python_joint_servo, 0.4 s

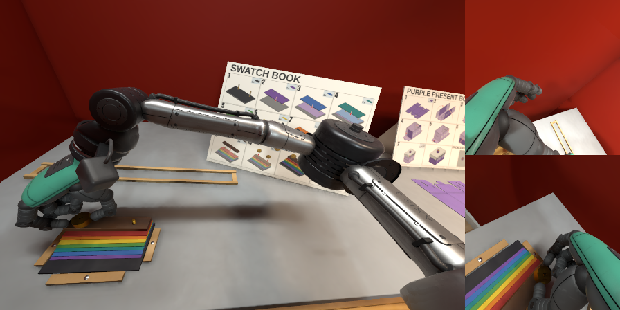R joints 114 18 -83 97 104 -61 -18, 473 131 24, 0 0 -100, -8 100 0, 16, tips 17 25 106, 17 69 108, 7 43 74, -10 41 66, -22 39 60. L joints 123 127 -7 128 125 -94 110, 238 328 386, 80 -49 -36, -48 -87 10, 96, tips 15 12 123, 21 -106 124, 4 -106 125, -13 -107 122, -28 -104 102. Torso joints 75. Base. Head -20 14. Camera 258 -32 305, 75 -33 -57, -32 -94 13
right.servo_j([1.995, 0.321, -1.455, 1.686, 1.811, -1.073, -0.317])
right.gripper.move(0.016)
right.move_thumb(0.017, 0.025, 0.106)
right.move_index(0.017, 0.069, 0.108)
right.move_middle(0.007, 0.043, 0.074)
right.move_ring(-0.010, 0.041, 0.066)
right.move_little(-0.022, 0.039, 0.060)
left.servo_j([2.141, 2.211, -0.129, 2.243, 2.176, -1.647, 1.926])
left.gripper.move(0.096)
left.move_thumb(0.015, 0.012, 0.123)
left.move_index(0.021, -0.106, 0.124)
left.move_middle(0.004, -0.106, 0.125)
left.move_ring(-0.013, -0.107, 0.122)
left.move_little(-0.028, -0.104, 0.102)
torso.move(0.075)
base.move(0.000, 0.000, 0.000)
head.move(-0.350, 0.250)

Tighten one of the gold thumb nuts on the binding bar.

right.servo_j([2.001, 0.318, -1.451, 1.676, 1.819, -1.088, -0.323])
right.gripper.move(0.014)
right.move_index(0.017, 0.064, 0.108)
right.move_little(-0.021, 0.039, 0.059)
head.move(-0.348, 0.250)
